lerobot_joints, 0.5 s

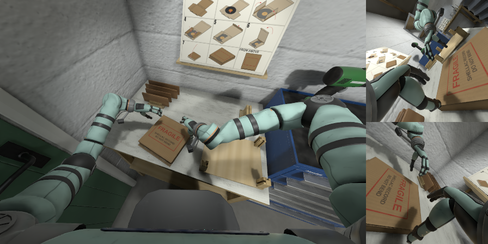R joints 77 43 -97 119 27 -69 114, 440 -9 88, 24 14 -96, 83 49 28, 81, tips 13 -11 103, 18 89 104, 4 89 106. L joints 36 27 -7 72 121 -96 -54, 528 159 86, 15 -45 -88, 0 89 -45, 50, tips 13 -8 105, 18 -71 106, 3 -70 105. Torso joints 293. Base. Head 1 49. Camera 112 2 593, 60 1 -80, 2 -100 0
{"right_j1.pos": 77.1, "right_j2.pos": 42.7, "right_j3.pos": -97.1, "right_j4.pos": 118.9, "right_j5.pos": 27.1, "right_j6.pos": -69.2, "right_j7.pos": 114.2, "right_grip.pos": 100, "right_thumb_x.pos": 12.8, "right_thumb_y.pos": -10.7, "right_thumb_z.pos": 103.2, "right_index_x.pos": 17.7, "right_index_y.pos": 89.2, "right_index_z.pos": 104.1, "right_middle_x.pos": 3.5, "right_middle_y.pos": 89.3, "right_middle_z.pos": 105.7, "left_j1.pos": 35.5, "left_j2.pos": 27.1, "left_j3.pos": -7.3, "left_j4.pos": 71.5, "left_j5.pos": 120.6, "left_j6.pos": -95.9, "left_j7.pos": -53.9, "left_grip.pos": 62, "left_thumb_x.pos": 12.7, "left_thumb_y.pos": -8.1, "left_thumb_z.pos": 104.7, "left_index_x.pos": 18.0, "left_index_y.pos": -70.8, "left_index_z.pos": 105.7, "left_middle_x.pos": 3.5, "left_middle_y.pos": -70.5, "left_middle_z.pos": 105.1, "t1.pos": 292.7, "forward.pos": 0.0, "left.pos": 0.0, "turn_left.pos": 0.0, "pan.pos": 1.0, "tilt.pos": 48.7}

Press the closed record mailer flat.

{"right_j1.pos": 82.5, "right_j2.pos": 49.3, "right_j3.pos": -95.1, "right_j4.pos": 127.4, "right_j5.pos": 34.8, "right_j6.pos": -71.5, "right_j7.pos": 113.4, "right_grip.pos": 100, "right_thumb_x.pos": 13.3, "right_thumb_y.pos": -10.2, "right_thumb_z.pos": 103.7, "right_index_x.pos": 17.6, "right_index_y.pos": 89.4, "right_index_z.pos": 104.6, "right_middle_x.pos": 3.6, "right_middle_y.pos": 89.6, "right_middle_z.pos": 104.9, "left_j1.pos": 30.7, "left_j2.pos": 30.1, "left_j3.pos": -6.4, "left_j4.pos": 87.4, "left_j5.pos": 118.1, "left_j6.pos": -93.9, "left_j7.pos": -42.3, "left_grip.pos": 62, "left_thumb_x.pos": 12.9, "left_thumb_y.pos": -8.3, "left_thumb_z.pos": 104.7, "left_index_x.pos": 17.2, "left_index_y.pos": -70.2, "left_index_z.pos": 104.9, "left_middle_x.pos": 3.6, "left_middle_y.pos": -71.0, "left_middle_z.pos": 105.1, "t1.pos": 293.0, "forward.pos": -0.1, "left.pos": -0.1, "turn_left.pos": 0.0, "pan.pos": 1.1, "tilt.pos": 48.6}
